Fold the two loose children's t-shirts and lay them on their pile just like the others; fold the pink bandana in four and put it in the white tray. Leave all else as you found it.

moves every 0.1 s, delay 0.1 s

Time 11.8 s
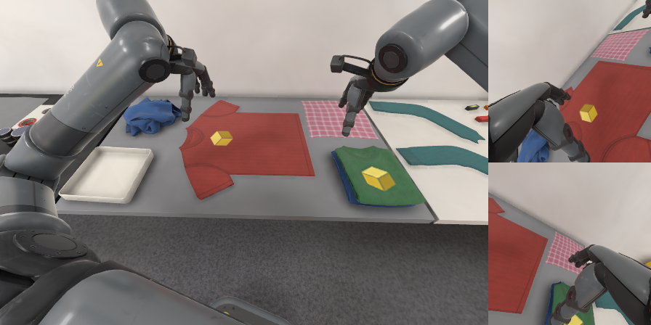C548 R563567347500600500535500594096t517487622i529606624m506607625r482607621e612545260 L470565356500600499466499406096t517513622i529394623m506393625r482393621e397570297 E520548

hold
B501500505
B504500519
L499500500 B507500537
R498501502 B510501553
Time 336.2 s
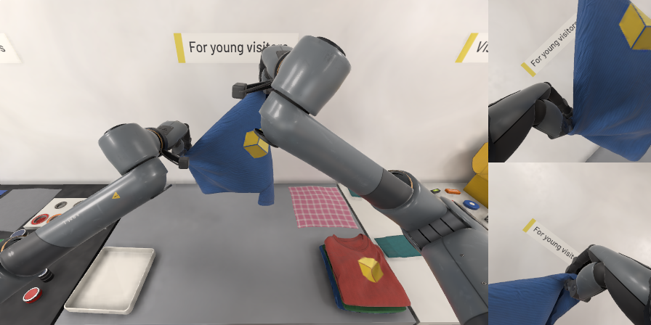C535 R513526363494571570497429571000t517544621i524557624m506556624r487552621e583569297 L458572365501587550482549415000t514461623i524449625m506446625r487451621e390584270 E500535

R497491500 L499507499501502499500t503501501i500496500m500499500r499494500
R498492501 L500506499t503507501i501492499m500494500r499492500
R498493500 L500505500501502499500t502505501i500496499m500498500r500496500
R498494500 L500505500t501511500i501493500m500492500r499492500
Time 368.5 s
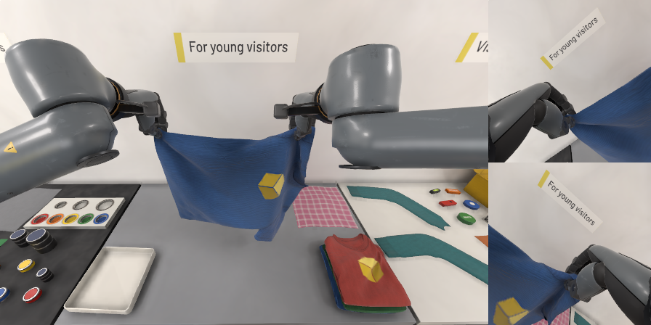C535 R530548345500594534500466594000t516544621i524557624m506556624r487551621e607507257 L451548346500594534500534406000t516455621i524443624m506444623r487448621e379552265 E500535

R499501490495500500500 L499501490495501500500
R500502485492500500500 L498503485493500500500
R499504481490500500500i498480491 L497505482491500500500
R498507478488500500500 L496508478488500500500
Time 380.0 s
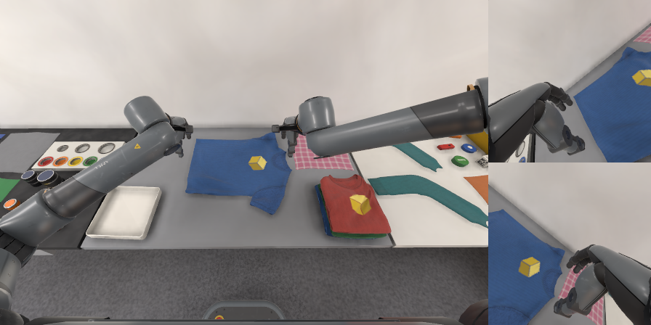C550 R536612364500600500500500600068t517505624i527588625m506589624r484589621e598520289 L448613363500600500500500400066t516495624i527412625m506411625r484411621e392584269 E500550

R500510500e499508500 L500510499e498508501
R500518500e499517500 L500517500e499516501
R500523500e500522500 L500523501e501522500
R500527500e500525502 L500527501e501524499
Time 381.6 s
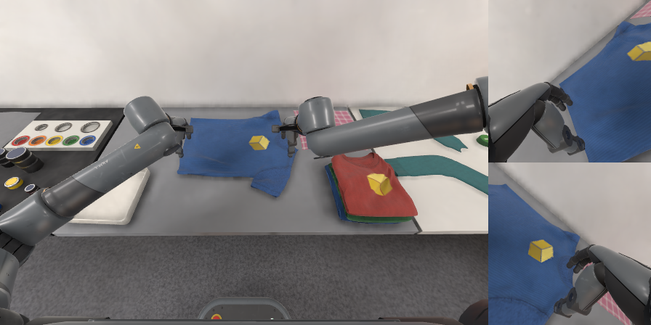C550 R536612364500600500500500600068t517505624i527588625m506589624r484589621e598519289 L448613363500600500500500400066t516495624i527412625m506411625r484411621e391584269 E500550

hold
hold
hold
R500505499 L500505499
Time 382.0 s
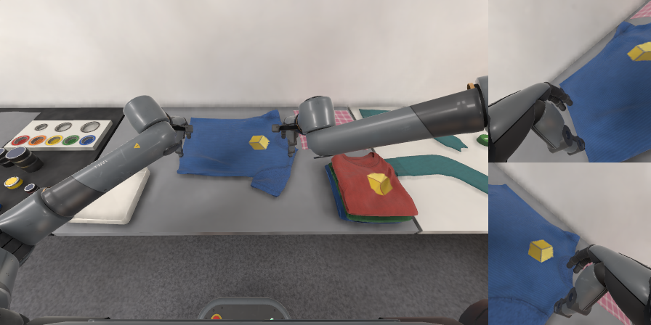C550 R536612364500600500500500600068t517505624i527588625m506589624r484589621e598519289 L448613363500600500500500400066t516495624i527412625m506411625r484411621e391584270 E500550

R499509499 L500510498499500499500
R498515500 L500516498
R498518500 L500519498
R499516500 L500517499
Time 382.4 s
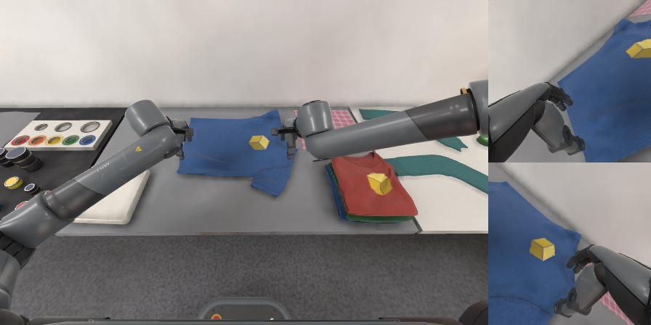C550 R536616364500600500500500600068t517505624i527588625m506589624r484589621e597522290 L448617362500600499500499400066t516495624i527412625m506411625r484411621e391585268 E500550

R499511499 L499512499
R499506499 L500507499
R500502500 L500502499
hold
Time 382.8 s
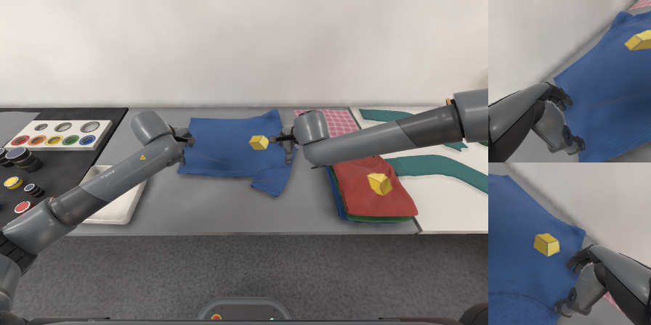C550 R535621364500600500500500600068t517505624i527588625m506589624r484589621e597525292 L448622362500600500500500400066t516495624i527412625m506411625r484411621e392587267 E500550

hold
R500500500 L500500500
R500504500 L500504500
R500509500 L500509500
R500511500 L500512500
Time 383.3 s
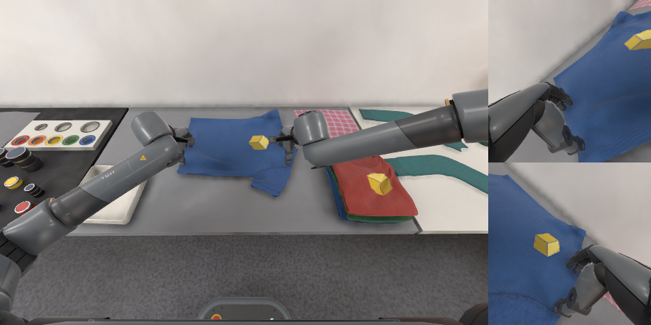C550 R535621364500600500500500600068t517505624i527588625m506589624r484589621e597526292 L448622362500600500500500400066t516495624i527412625m506411625r484411621e392587267 E500550

R500511500 L500511500
R499510499 L500511500
R499510499 L500511500
R500507500 L500509499m500499500
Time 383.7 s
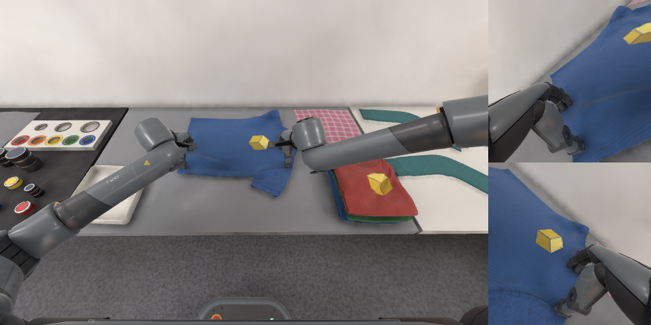C550 R535626364500600500500500600068t517505624i527589625m506589624r484589621e596529293 L448628362500600500500500400066t516495624i527412625m506412625r484411621e393589266 E500550

Rt500502500i500497500m500498500r500498500 Lt501498500i500502500m500502500r500502500
R500506500t501506500i500496500r501494500 L500507500t501492500i500505500m500503500r501507500
R500505500499500500500t501520499i499489500m500494500 Lt501482499i499510500m500506500
Rt502532496i499482499m500491499r500495500 L499506500t502476498i499513500m500508500
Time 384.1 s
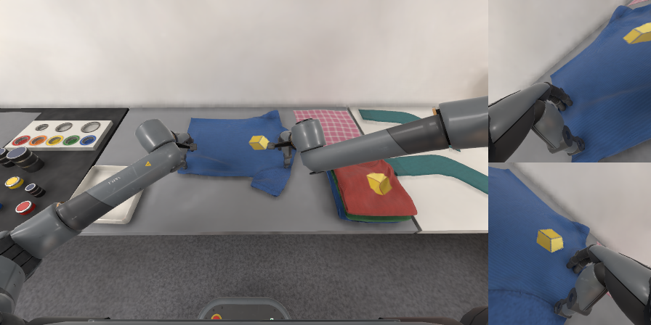C550 R535627364500600501500499600067t516505624i527587625m506588624r484587621e596530294 L448628363500600500500500400065t516494623i527413625m506412624r484414621e393589266 E500550

R501505500t503534494i498480498m500488499r500495500 L499506500t502476497i499514499m500509499r500504500
Ri499483498m500488499r501491500 L499505500t501485498i499511499m500509499r501508500
Rt501508498m500491500r501489500 Lt500495499m500507500r501509500
Rt499495502i500499500m500497500r501494500 Lt500504501i500502500m500503501r500504500
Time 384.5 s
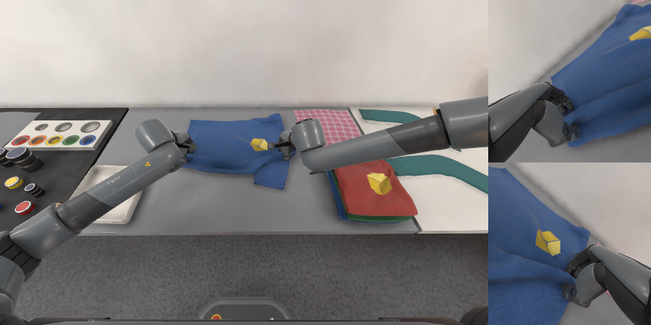C550 R535627364500600501500499600017t519539619i525568623m506575623r485579621e596530294 L448628362501600500500500400028t518469621i526426624m506422623r485421621e393589266 E500550

Rt498482504i501509501m500505501r500502500 L500504499t499513502i500495501m500497501r500497500
Rt498475505i501515502m500509502r499508500 Lt499517502i501491501m500494501r499494500
Rt499477503i501515502m500509502 Lt499516502i501491501m500494501
R501504500t499481501i501513501m500507501 Lt500513501i501492500m500495501r500497500
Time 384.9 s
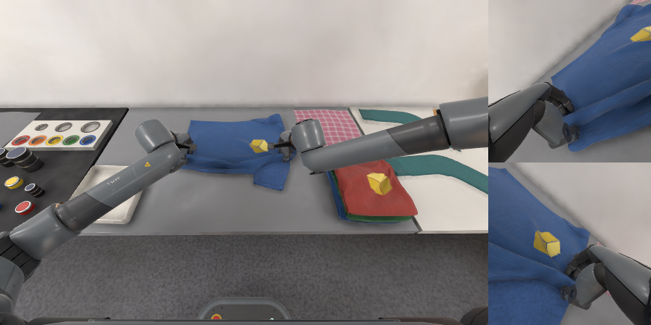C550 R535627364500600501500499600030t517527622i526571624m506575624r485576621e596530294 L448628362501600501500501400036t517477623i526425624m506423624r485422621e393589266 E500550

Rt500485500i501509500m500505500 Lt500510500i501494500
Rt500490500m500504500 Lt500508500m500497500
Rt500501500i500499500m500498500r500497500 Lt500500501i500502500m500501500r500502500
Rt500511500i500496500m500498500r500496500 Lt500491500r500505500
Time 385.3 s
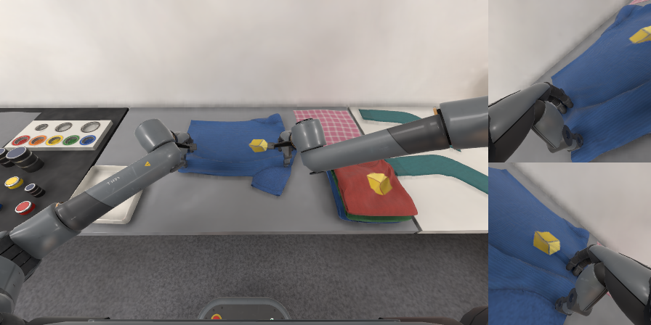C550 R535626364500600501500499600059t517508623i527583624m506582624r484580621e596530294 L448628362500600500500500400054t517490623i527418625m506420624r484420621e393589266 E500550

Rt501525497i499489499m500494499 Lt501477497i499511499m500505499
Rt503535493i499483498m500492499 Lt503465492i499517497m500509498
Rt504536490i498480497m500489498r500497500 Lt504464489i498520496m500511498r500503500
Ri499484497m500489498r501494500 Lt503477492i499515497m500511499r501506500
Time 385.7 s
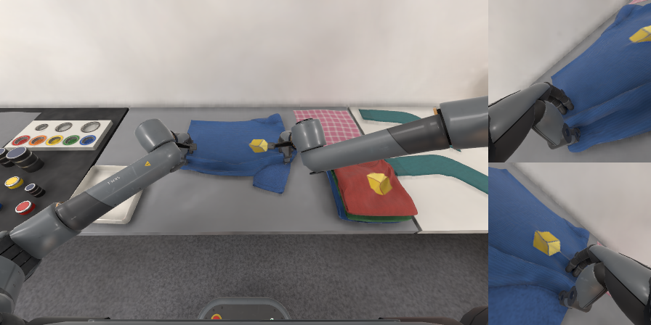C550 R535627364500600500500500600031t517528621i526574624m506577624r485577621e596530294 L448628362500600500500500400028t517471621i526427624m506424623r485424621e393589266 E500550

Rt500507499i499491499r501491500 Lt500494499i499507499r501508500
Rt499495504i500497501m500496501r501491500 Lt499505504i500502501m500504501r501508500
R501504499t499492505i500499501r501493500 L500503500t499508504i500501501r501506500
Rt499492504m500498502r501494500 L500504500t499508504i500500501m500501501r500505500
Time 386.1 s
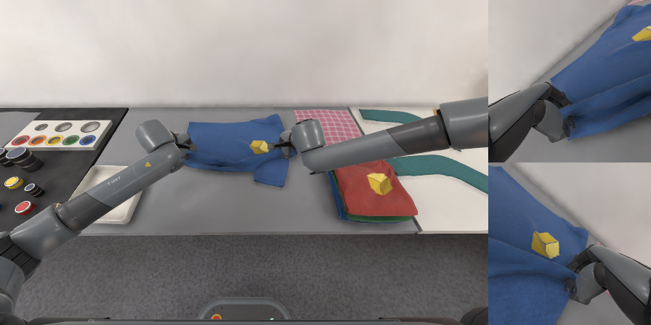C550 R535627364500600501500499600003t519545617i525563623m506567622r486568621e596530294 L448628362500600500500500400003t519455617i525437622m506434622r486432621e393589266 E500550

R501505499t499493503r500495500 Lt499507503i500499501r500504500
Rt499495502i500501501 L500505499t499506502i500498501m500500501
Rt499496502r500498500 Lt499505502r500502500
Rt499495501i500503501m500501500r500501500 Lt500506501i500497501m500499501r500499500
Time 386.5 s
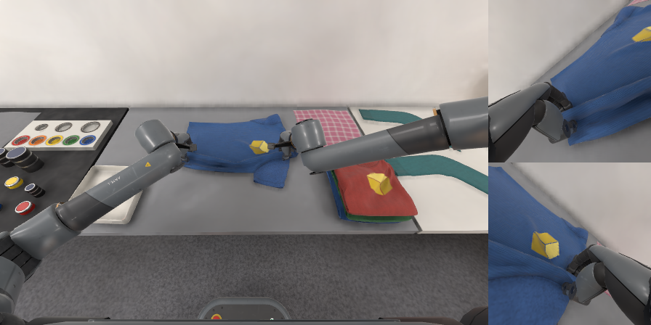C550 R535627364500600501500499600010t518537622i525562623m506565624r486562621e596530294 L448628362501600501500501400010t517463621i525437623m506435623r486437621e393589266 E500550

Rt499491502i500505501m500503501r500505500 Lt500509502i500495501m500497501r500495500
Rt499488502i501506501m500504501r499508500 L500505500t500511502i501494501m500496501r499493500
Rt500489501i501507501m500504501 Lt499510501m500496501
R501505500t500489501i501506501m500504501 Lt499510501i500495501m500496501
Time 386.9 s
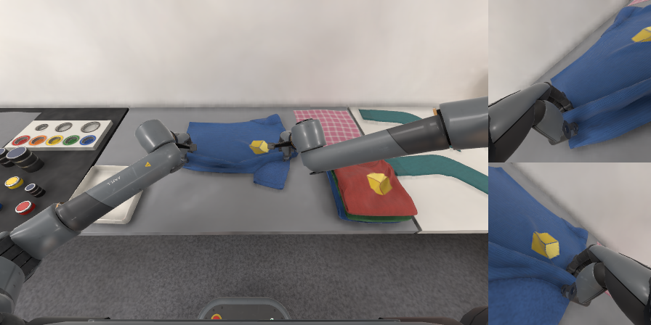C550 R535627364500600501500499600017t517532623i525565624m506566624r486566621e596530294 L448628362501600500500500400017t517469622i525435624m506434624r486434621e393589266 E500550

Rt500491501i500505501 Lt499509501i500496501m500496501
Rt500493501 L499505500i500496501
Rt500500501i500499500m500498500r500497500 Lt500501501i500499501m500501501r500502500
R501505500t501509498i500496499r501494500 Lt501494500i500502500m500501500r500505500
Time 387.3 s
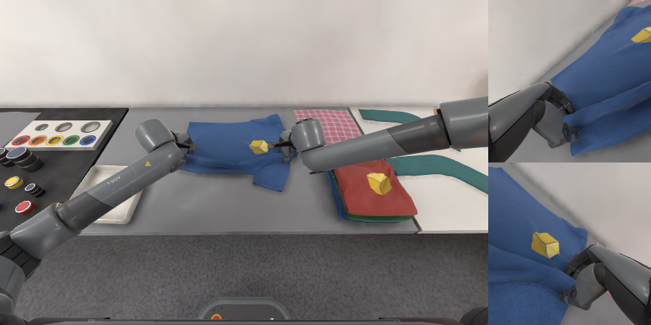C550 R535626364500600501500499600029t517524624i526569625m506569625r485569621e596530294 L448628362501600500500500400028t516476623i526431624m506431624r485431621e393589266 E500550

Rt502520495i499491498m500495498 L500505500t502480495i499510497m500505498
R501504500t503528491i499486496m500493497 Lt504467489i499517495m500509497r500504500
Rt502524491i499487496m500493498r500498500 L500504501t504470487i499517494m500509497
R501503499t502520491i499487496m500493498r500498500 Lt503480491i499512496m500508498r500503500
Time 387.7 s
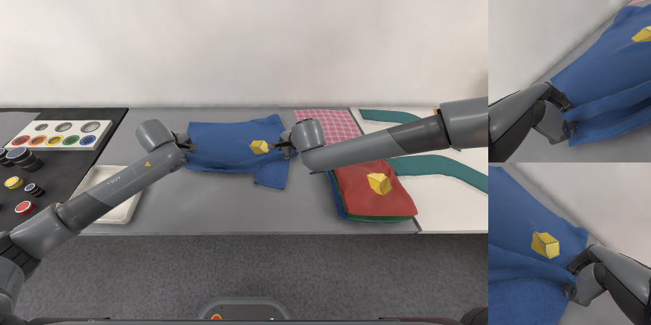C550 R535627364500600500500500600006t518540620i525561623m506564623r486564621e596530294 L448628362500600500500500400005t518459620i525440622m506436622r486436621e393589266 E500550

R501504499t502516493r500497500 L500503499t503484492r500503500
Rt502514494i499489497m500495499r500497500 Lt502486494i499512497m500505500r500503500
Rt501510497i499491498r500497500 L500504500t502489496i499511497m500504500r500503500
Rt500504499i500494499m500497500r500497500 Lt501493498i499508498m500503500r500503500
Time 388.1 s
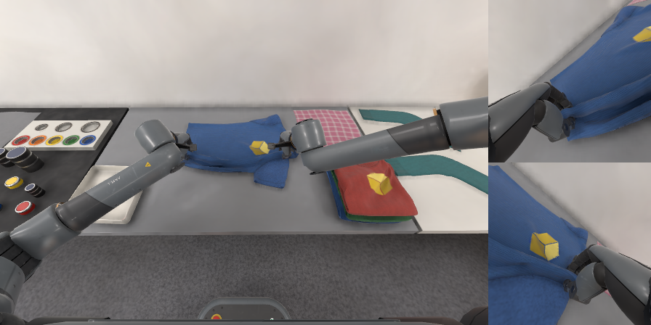C550 R535627364500600501500499600001t518543619i525560623m506561623r486561621e596530294 L448628362501600500500500400000t518456619i525439623m506440622r486439621e393589266 E500550

Rt500505499m500497500 L500505500t501493498i499508498r500503500
Rt500507498i499493498m500496500r500498500
Rt501510496i499492497m500496499r500498500 Lt502489496i499510497m500504499
Rt502521490i499485494m500492497 Lt503479490i499516494m500507498r500501500
Rt503524488i499483493m500491496 Lt504478489i499517493m500508497
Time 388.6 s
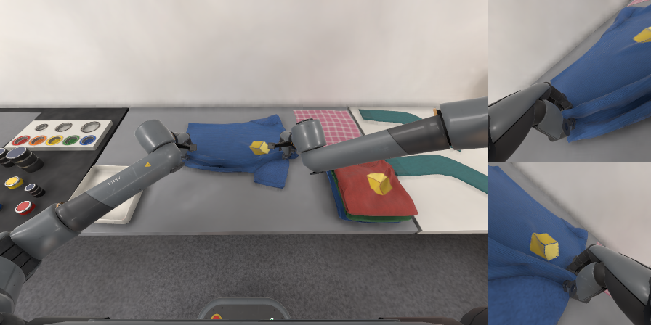C550 R535627364500600501500499600000t518543621i525559624m506560624r487557621e596530294 L448628362501600501500501400000t517457620i525440623m506441623r487443621e393589266 E500550

Lt504477489r500501500
Rt503525487i499482493r500499500 Li499518493r500501500
Rm500491496 Lt504477488m500508497r500501500
Rm500490496r500499500 Li498519493r500501500
Rt503525487i498481492r500499500 L499505501r500501500
Lr500501500
Rm500490496r500499500 Lt504476487i498520492r500501500
Lm500508496r500501500
Rt503526486 Lr500501500
Ri498480492 L500505500
hold
Rr500499500
R501504499m500489496 L500503501
R501500499 L500499501
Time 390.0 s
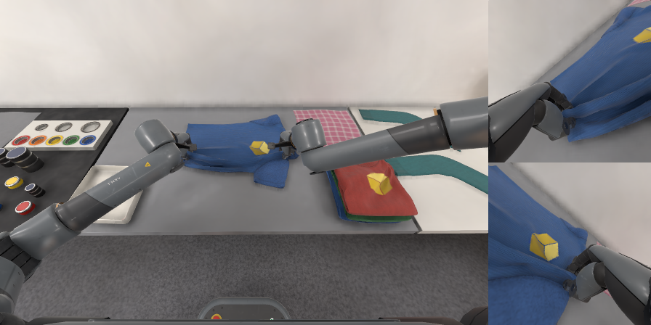C550 R535626364500600501500499600000t518543621i525559624m506559624r487554621e597530294 L448628362501600501500501400000t518456620i525440624m506443623r487446621e393589266 E500550

R501494500 L499493502
R501487501499500500500 L499485503
R501479501t503527486i498480491r500499500 L500477503m500508497
R502473500499501500500 L500472503499500501500
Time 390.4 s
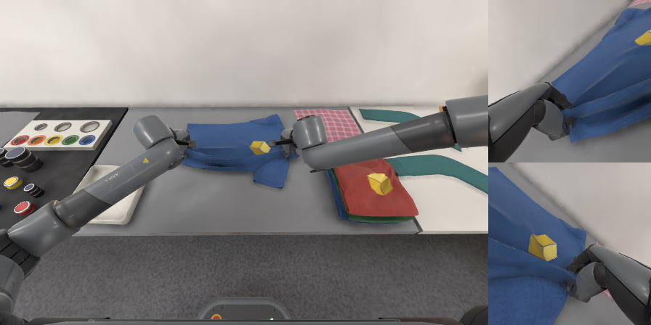C550 R535624364500600500500500600000t518543621i525559624m506558625r487553621e597528292 L448625362501600500500500400000t517456620i525440624m506443623r487446621e393588266 E500550

R501470501m500489495e501480492 L499469504
R500469502e500480492 L499468505t504475487m500508496r500501500
R500469503e500482492 L500468505
R500468504t504526486i498480491e500483492 L500467505i498521491
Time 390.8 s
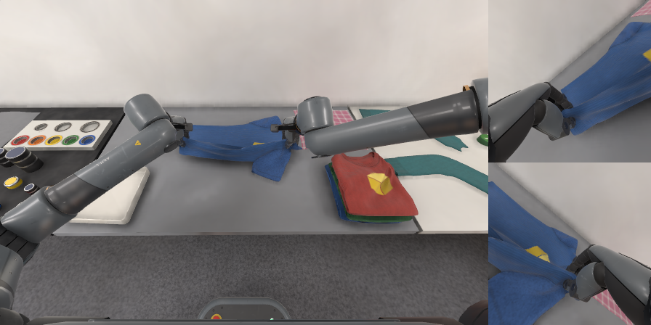C550 R536611364500600499501501600000t517544621i525559624m506557624r487553621e598520289 L448612364500600499500499400000t517456620i525440624m506443624r487446621e392584271 E500550

R500468505e499484493 L500468505m500509496
R500467506 L500467506
R500468506 L499468505
R499468506 L499468504
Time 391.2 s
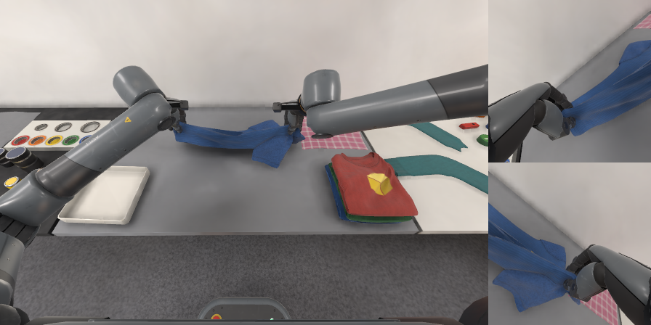C550 R536597366500600499500501600000t517544621i525559624m506557624r487552621e598513286 L448598367500600499500499400000t517456620i525440624m506443624r487447621e393579276 E500550

R499467504 L499468503
R499467502e498486492 L500468502
R499467501 L500467501
R499467499 L499467499
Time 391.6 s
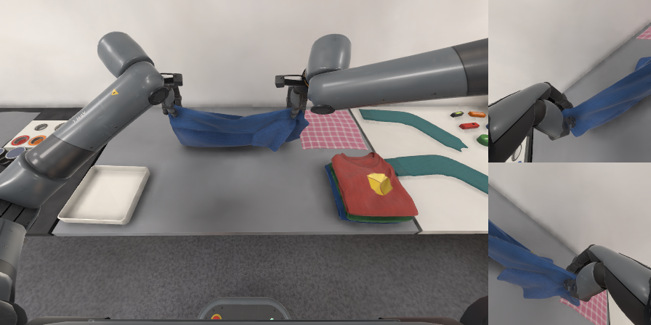C550 R535583368500600499500501600000t517544621i525559624m506557624r487552621e598508282 L448583368500600499500499400000t517456620i525440624m506443624r487447621e394573281 E500550

R499467498 L499466497
R499466496 L499466495
R499466494e500488490 L499466494
R499467493e499488490 L499467492
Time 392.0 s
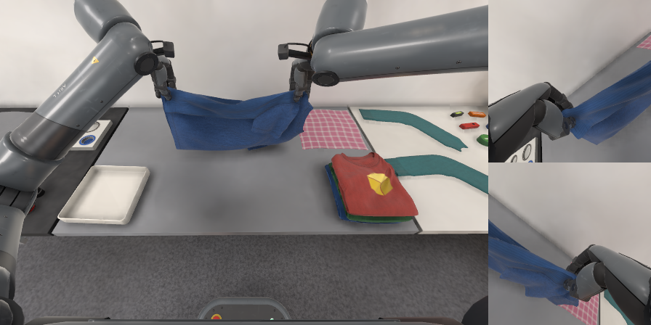C550 R535568367500600499500501600000t517544621i525559624m506557624r487552621e598504278 L447569367500600499500499400000t517456620i525440624m506443624r487447621e395567285 E500550

R498468492 L499468491
R498471490 L499471490e498485503
R499472489 L499473489e492476499
R498474486499500500500 L498474486e487472493
